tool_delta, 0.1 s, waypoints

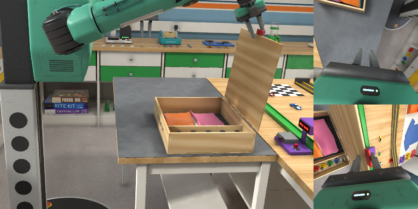R 412 205 1516, 45 89 6, 88 -45 11, 32. L -40 281 1803, 1 100 0, -99 1 -14, 22. Base. Camera 628, 2 33 94, 100 -5 0

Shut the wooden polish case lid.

R499499499501501500499 L501500500500500500500 B500500500
